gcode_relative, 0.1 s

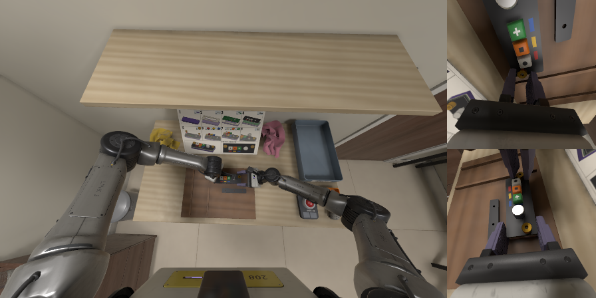R 356 -89 33, 3 86 -50, 100 -4 0, 52. L 375 44 48, 0 0 -100, -89 46 0, 22. Base. Head 0 69. Camera 216 0 832, 36 0 -93, 0 -100 0

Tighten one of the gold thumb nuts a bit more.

T1 G91 G1 X0.0 Y0.0 Z0.0 A0.0 B0.0 C0.0 S41.9
T2 G91 G1 X-2.3 Y-0.3 Z0.1 A-0.1 B0.0 C8.9 S21.8
